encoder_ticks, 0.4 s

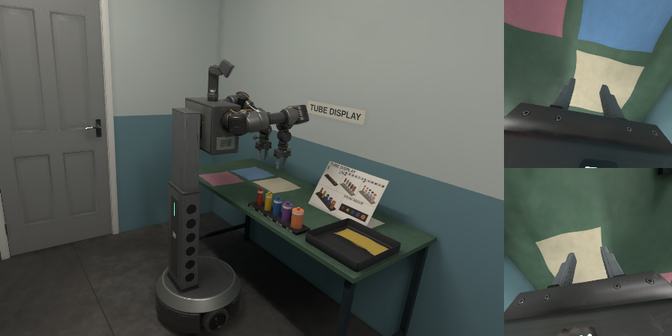R joints 99 11 -116 95 -65 7 83, 520 -105 982, 0 0 -100, -100 0 0, 46. L joints 99 12 -116 95 -65 7 83, 520 105 982, 0 0 -100, 100 0 0, 46. Torso joints 827. Base. Camera -906 -1778 1636, 55 78 -30, 82 -56 7
3178,2179,728,3132,1308,2128,2996,46,3177,2180,731,3132,1304,2129,2995,46,827,0,0,2048

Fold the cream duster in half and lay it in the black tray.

3163,2169,719,3097,1316,2128,2974,46,3163,2174,722,3100,1312,2128,2971,46,827,0,0,2048
